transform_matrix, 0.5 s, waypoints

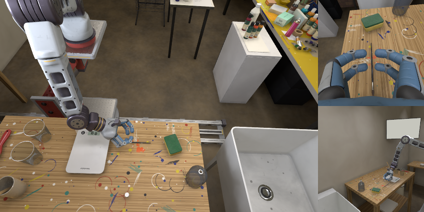R 470 -511 79, 76 2 -65, -1 -100 -4, 16, tips 18 -16 130, 18 16 130, -18 16 130, -18 -16 130. Camera 571 -865 832, 3 58 -82, 100 2 5
matrix: 0.654 -0.013 0.757 0.470 -0.039 -0.999 0.016 -0.511 0.756 -0.040 -0.654 0.079; gripper: 0.016; thumb: 0.018 -0.016 0.130; index: 0.018 0.016 0.130; middle: -0.018 0.016 0.130; ring: -0.018 -0.016 0.130

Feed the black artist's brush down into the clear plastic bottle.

matrix: 0.648 -0.001 0.762 0.469 -0.004 -1.000 0.002 -0.508 0.762 -0.004 -0.648 0.010; thumb: 0.018 -0.017 0.130
